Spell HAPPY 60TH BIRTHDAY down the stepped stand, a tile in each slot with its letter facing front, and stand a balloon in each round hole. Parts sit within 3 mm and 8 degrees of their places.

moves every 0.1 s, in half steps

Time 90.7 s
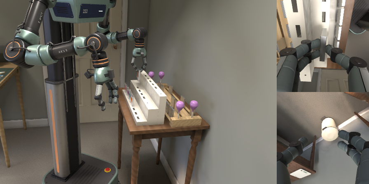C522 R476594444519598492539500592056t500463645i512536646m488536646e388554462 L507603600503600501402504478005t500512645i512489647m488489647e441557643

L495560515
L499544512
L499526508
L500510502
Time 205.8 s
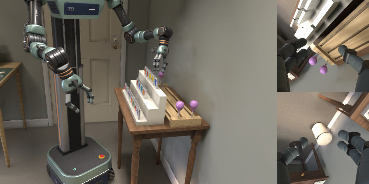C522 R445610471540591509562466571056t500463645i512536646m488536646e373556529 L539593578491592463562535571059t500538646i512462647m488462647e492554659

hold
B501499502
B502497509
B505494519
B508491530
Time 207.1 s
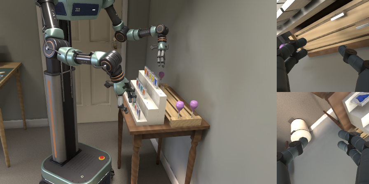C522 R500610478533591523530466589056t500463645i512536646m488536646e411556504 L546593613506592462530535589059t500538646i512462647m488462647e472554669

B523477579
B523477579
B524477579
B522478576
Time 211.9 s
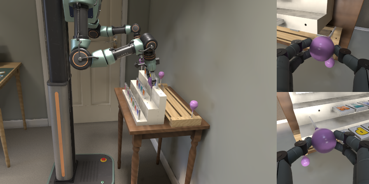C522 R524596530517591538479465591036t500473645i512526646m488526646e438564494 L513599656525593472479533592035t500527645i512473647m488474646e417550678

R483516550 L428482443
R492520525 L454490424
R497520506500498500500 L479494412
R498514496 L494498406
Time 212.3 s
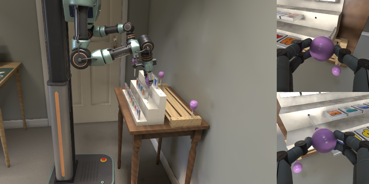C522 R521600540516591538479466592036t500473645i512526646m488526646e435566507 L500595641525592471479534592035t500527645i512473647m488474646e408554668

L505502407
L508508423
L508514441
L505518465
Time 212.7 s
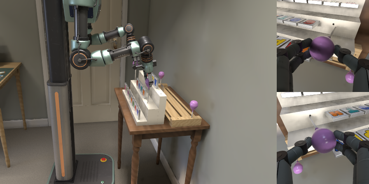C522 R521601539516591538479466591036t500473645i512526646m488526646e435565507 L502597624525593471479534592035t500527645i512473647m488474646e411564636

L501520486
L498516496
R498498502
hold
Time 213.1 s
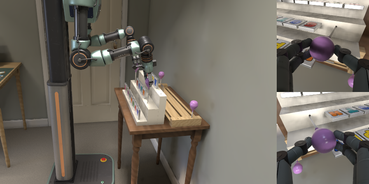C522 R521601540516591538479466591036t500473645i512526646m488526646e435565507 L502601622524593471479534592035t500527645i512473647m488474646e411564631

hold
R496500500 L498502500
R494502503 L498504502
R494504503 L498506502
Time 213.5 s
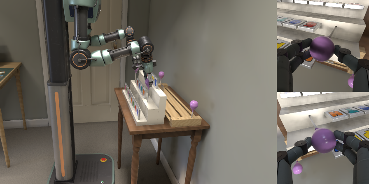C522 R521601540516591538479466591036t500473645i512526646m488526646e435566507 L502601622524593471479534592035t500527645i512473647m488474646e410564631

R496504500 L498506500
R496504500 L498506498
R498506500 L498506498
R498506500 L498506500
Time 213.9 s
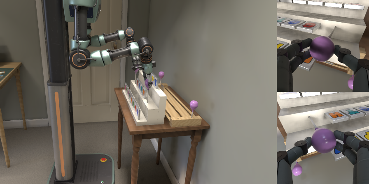C522 R520602540516591538479466591036t500473645i512526646m488526646e434565508 L502603622524593471479534592035t500527645i512473647m488474646e410564631

R498506498 L498506500
hold
R498500500
hold
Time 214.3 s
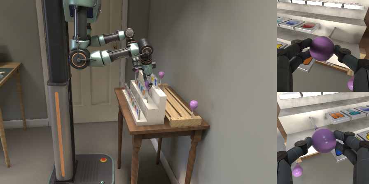C522 R521604540516591538479466591036t500473645i512526646m488526646e434565508 L502604622524593471479534592035t500527645i512473647m488474646e410564631

hold
R498514498 L498514500
R500530496502500502500t500514496i500488497m500488497 L498528502498498500500t500485495i500513496m500511497
R498534496t500505499i500496499m500496499 L498532500t500495499i500504499m500504499
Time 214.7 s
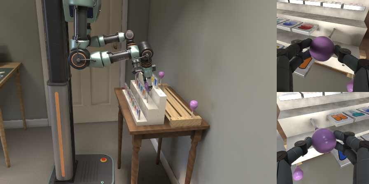C522 R521608539515591539479465591036t500473645i512527646m488526646e434565507 L502608622524592471479535591036t500527645i512473647m488474646e410564631

R498530498t500499500i500501500m500501500 L498528500500500500500t500501500i500499500m500499500
R498518500t500498500i500502500m500502500 L496518500t500502500i500498500m500498500
R498504500t500497500i500503500m500503500 Lt500503500i500497500m500497500
Rt500496500i500504500m500504500 Lt500504500i500496500m500496500
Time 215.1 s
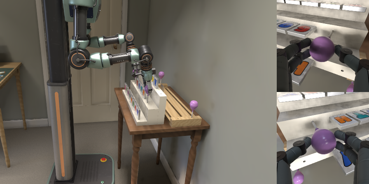C522 R521612539515591539479464591042t500470645i512529646m488529646e433565507 L502612622524592471479534591042t500530645i512470647m488471647e409564631

R498494500t500491500i500509500m500509500 L498494500t500509500i500491500m500491500
R498474500 L498474498
R500454498 L500452500m500494500
R509448493500500498500 L507448511i500498500
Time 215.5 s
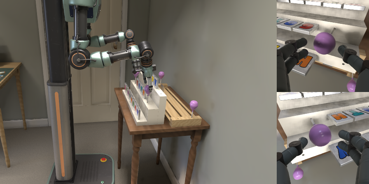C522 R521607539515591539479465591057t500462645i512537646m488537646e434565506 L502606622524592471479534591057t500538645i512463647m488464647e410564632

R525454487498500496500 L517456526502500500500
R550478477496502496500 L535480549504500500500
R575500466493502493500 L551502569504500498500
R590514459491502491500 L561514584504498498500
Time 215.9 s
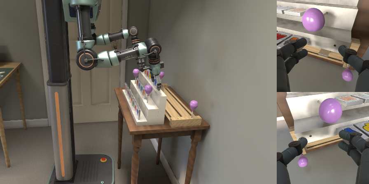C522 R534602533520591535478469593058t500462645i512537646m488537646e444565502 L511602634525593473479532592058t500538645i512463647m488463647e417564645

R596516458491502491500 L565518586506498497500
R599518462491502491500 L571518583506498497500
R599518470489502491500 L574518577506500497500
R602518480489502491500 L579520568506500497500
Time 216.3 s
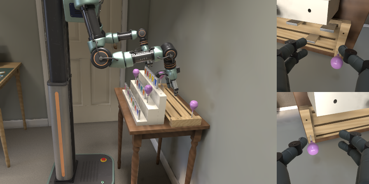C522 R556606526525592528478477595058t500462645i512537646m488537646e460562501 L527607652526594477479529593058t500538645i512463647m488463647e431561658

R605520489489502489500 L585522562508498497500
R604522497489502489500 L592522555508498497500
R599520506489502491500 L591520547506498497500
R581516508491502491500 L576516535506498497500
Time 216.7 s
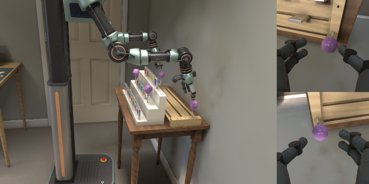C522 R577611525531593522478484596058t500462645i512537646m488537646e479555507 L545611663528594480478526594058t500538645i512463647m488463647e451557659

R557510506493502493500 L555512523
R526504503 L525504510504500498500
L504498504
L496496498
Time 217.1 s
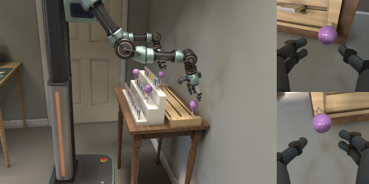C522 R585613526534592519478488597058t500462645i512537646m488537646e486551510 L553613666529594483478524594058t500538645i512463647m488463647e458554658

L496496498
R498502500 L498500498
R500518502 L500516500
R498532504 L500532500
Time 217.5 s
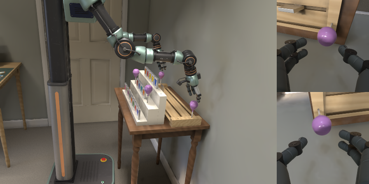C522 R585614526534592519478488597058t500462645i512537646m488537646e486551511 L553615666529594483478524595058t500538645i512463647m488463647e459554657

R496540504502498498500 L498540498
R496542502t500504500i500496500m500496500 L496540498t500496500i500504500m500504500
R496536498t500505500i500495500m500495500 L496532498500500498500t500495500i500505500m500505500
R496528498 L496526498t500495500i500505500m500505500
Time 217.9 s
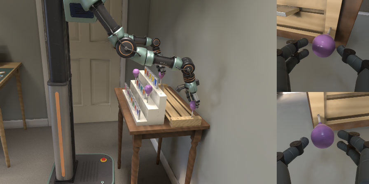C522 R585624527534592520477487597052t500465645i512534646m488534646e487550511 L553624666529594482478524594051t500535646i512466647m488466647e460554656

R496514500t500505500i500495500m500495500 L498514500t500495500i500505500m500505500
R498502500t500504500i500495500m500495500 Lt500495500i500505500m500505500
Rt500504500i500495500m500495500 Lt500495500i500506500m500505500
Rt500504500i500495500m500495500 Lt500495500i500506500m500505500
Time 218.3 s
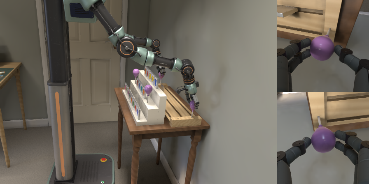C522 R585626527534592520477487597043t500469645i512530646m488530646e488549512 L553625666529594483478524594042t500530646i512471647m488471647e460554656

Rt500504500i500495500m500495500 Lt500495500i500506500m500505500
Rt500499500i500501500m500495500 Lt500499500i500501500m500501500
Rt500504499i500497499m500498499 Lt500492498i500506498m500505499
R498494500t500512497i500492498m500493498 L498494498t500484495i500512496m500511497
R498476500t500520494i500486496m500488496 L498478498t500479493i500516495m500515496
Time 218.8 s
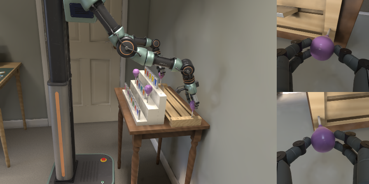C522 R585625527534592520477487597039t500470645i512528646m488527646e488549512 L553625666529594483478524594037t500528646i512473647m488473647e460554656

R496456498t500520494i500485496m500486496 L498460500
R496440498i500484496m500485496 L496448500t500480493i500517495m500516495
R496434498t500519494 L496442500
R496414498 L498426500
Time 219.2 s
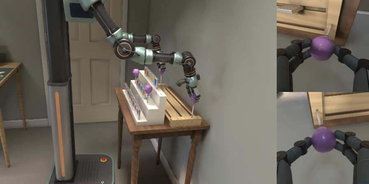C522 R585614527535592520477487597037t500472645i512528646m488526646e485551511 L553615666529594483478524594036t500527645i512473647m488474646e458554657

R490402499 L498412498
R474400503 L487406491
R454404505 L474406481
R428418505 L457416468
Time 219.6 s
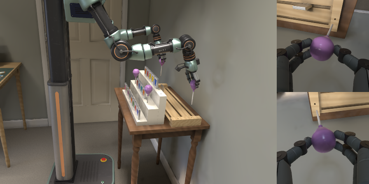C522 R580593528535592520477488597037t500472645i512528646m488526646e481554509 L551596664529594483478524594036t500527645i512473647m488474646e455554661

R408436507 L441430458
R398448508 L428446449
R396456509 L424456445
R394468509 L424464443
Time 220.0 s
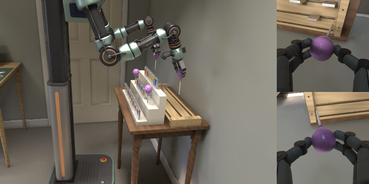C522 R559581529535592520477488597037t500472645i512528646m488526646e467561508 L536583654530594483478524595036t500527645i512473647m488474646e445557661

R397478511 L424466441
R410494509 L421476440
R432508507 L422486444
R458518504 L437498454
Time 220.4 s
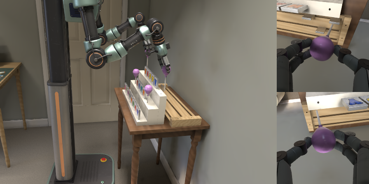C522 R540579531535592520477488597037t500472645i512528646m488526646e451565510 L520578642530594483478524595036t500527645i512473647m488474646e433562656

R482520500 L457510468
R496514498 L478518480
L491518491
L496512498
